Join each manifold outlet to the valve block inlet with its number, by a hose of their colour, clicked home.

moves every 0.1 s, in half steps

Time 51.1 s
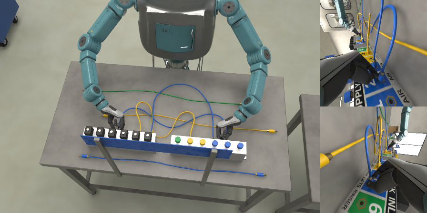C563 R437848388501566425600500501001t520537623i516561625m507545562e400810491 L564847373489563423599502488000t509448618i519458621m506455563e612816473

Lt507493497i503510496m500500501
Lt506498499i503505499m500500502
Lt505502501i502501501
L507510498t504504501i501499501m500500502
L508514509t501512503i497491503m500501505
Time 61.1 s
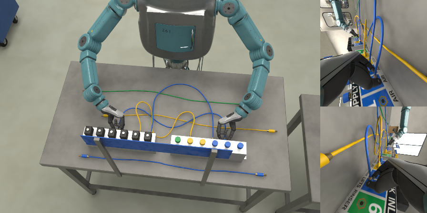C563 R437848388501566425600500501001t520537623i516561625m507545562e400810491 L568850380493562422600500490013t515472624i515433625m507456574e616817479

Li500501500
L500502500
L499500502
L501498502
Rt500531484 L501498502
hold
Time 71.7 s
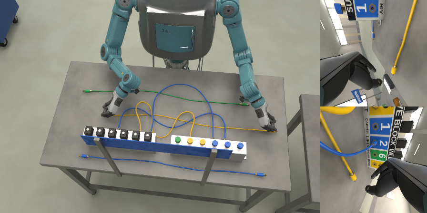C563 R419843414424564508489500401014t515526624i516567625m507543574e423829494 L626842393577564492509501600014t515474624i515432625m506457574e598834488

R509532505500486500500 L496532499502498501500
R518560509501474498500 L496564499
R512568508501478498500 L496572501
R503556503 L498558501
R500542500 L500542500
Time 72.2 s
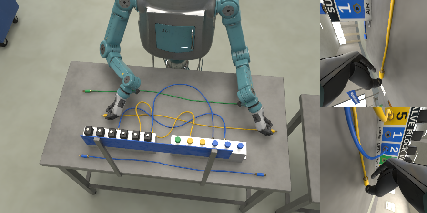C563 R421855415424565498502500400014t515526624i516567625m507543574e421832501 L625855393577564494508500600014t515474624i515432625m506457574e595836491

R500526500 L501526498
R500512500 L500512500
hold
R500504500500500500500
Rt501500501
Rt501501501i500497500 Lt500498500i500503500
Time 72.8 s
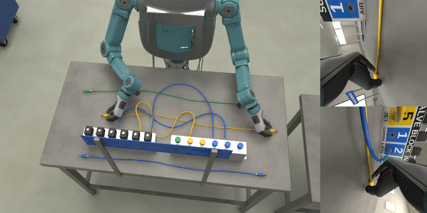C563 R422858415424564498502499400014t514526624i515567625m507543574e422833502 L625858393577564494508500600014t515473624i515432625m506457574e595836491

Rt501504500i500495500 Lt500496500i500505500
Rt501505500 Li500505500
Rt501506500i501494500 Lt500496500i500505500
Rt501505500i501493500 Lt500497500i500505500
Rt501505500i501493500 Lt500497500i501506500
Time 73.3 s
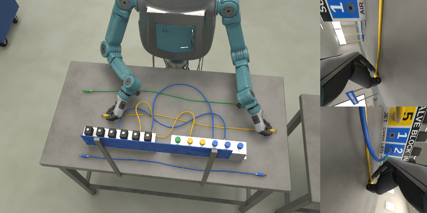C563 R422858414424564498502499400006t514532625i515562626m507543574e422833502 L625858393577564494508500600005t515468624i515439626m506457574e595836491

Rt501505500i501491499 Lt500497500i501506500
Rt501500500i501490499 Lt500496499i501506498
Rt501509497i502487496m500500499 Lt501487496i502514494m500500498
Rt502519493i504479491m500500497 Lt502477491i504522489m500500497
Rt503527488i505473486 Lt502481493i503517493m500500497
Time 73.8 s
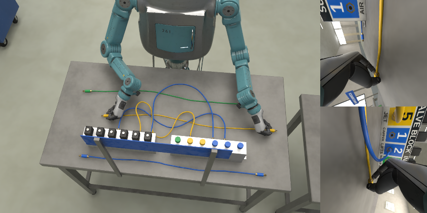C563 R422858414424564497503499400002t515534624i516559626m507543572e422833502 L625858393577564494508500600002t515467624i517442625m506457572e595836491

Rt503526489i505473487m500500497 Lt501490497i501510497m500500497
Ri505472487m500500497 Lt502488496i501512496m500500497
Rm500500497 Lt502490497i502510496m500500497
Rm500500497 Lm500500497
Lm500500497
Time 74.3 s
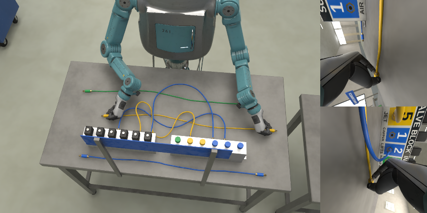C563 R422858414424564497502499400001t514535624i516559626m507543567e422833502 L625858393577564494508500600003t515467624i516442625m506456567e595836491

Rm500500497 Lm500500497
R499502504502500499500t504523491i505473488m500500497 L498496499500502500500
R498492506509494496500t504521492i505475489m500500497e484490498 L494476505500510500500t501491498i501509498m500500497
R498476506516486496500t503520493i504476490m500501498 L490454512500520500500t501492498i501508498m500499498
R498460508519478493500t502516494i503480492 L483442524500528500500m500499498
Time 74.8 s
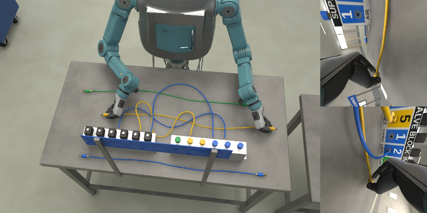C563 R422855415425566497510506401002t515535624i517559626m507544564e419831502 L623852395576564486518500598004t515467624i516441626m506456563e598835493

R499456510521476492500t501510497i501487495m500501499 L472446533500532500500t501493498
R498460516523474492500t501509498i501488496 L460460547500534500500t501492498
R498466522524472495500t502509498i502489497 L450474557500536500500t501490497i501510496
R499472533524472496500i502490497 L445484561500536500500t501489497i501512496
R500478542521472498500 L440490558500536500500t502487496i502513496
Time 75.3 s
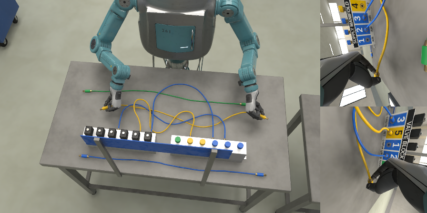C563 R422846422430571493535525410004t516533625i516559626m507545563e409825502 L611843408567564462549500587004t515467624i516442625m506455563e609833510

R501486548521472498500t501509497 L434496550500534500500t502485495i502514495
R498490551521470498500t501511497i502488496 L430496540500534500500t502484494i503516494
R497492553521470500500t501513496i502486495 L427498531500534500500t502487496i502513495
R495492555517470499500t501514496i502485495 L422500525502536501500t502485495i503515494
R489494553505470497500t501516495i502483494 L418500518502536501500t501490497i501509496
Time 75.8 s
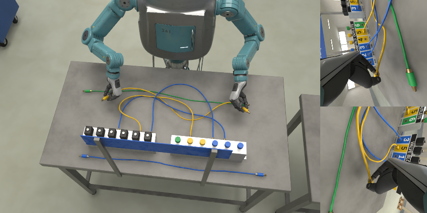C563 R421843435434574486558538428003t515533624i516559626m507545563e399820510 L591843416552564443574499567003t516467624i516442625m506455563e615829520

R485496546493470494500t502518494i503482493 L416500516500536500500t501492498i501508498
R481500530484474491500t501516495i502483494 L417500514500534500500t501494498i501506498
R480502511478476490500t501510497i501489496 L417502514500534500500
R482502491476474489500t501509498i501490497 L418502512500536500500e508496479
R483504472481472488500 L418502510502536501500e510498474
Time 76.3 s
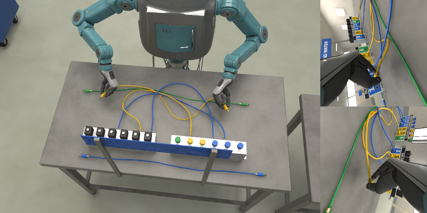C563 R417843438447574458577522441004t516533625i516559626m507545563e387808531 L568843420531563429592499540004t515468624i516441625m506455563e618827517

R484506456484470489500 L421502500501536502500e508496459
R484506446486468490500t500510497i502489496 L425504487500536500500t501492498i500507498
R486506440487466488500t500511497i502487496 L431506464500536500500t501493498i500506498
R487506436489466488500t500513496i502485495 L439508443502534501500t502492498i501507498
R486508432490466491500t501515495i503484494 L451510424501530502500t502490497i502509497
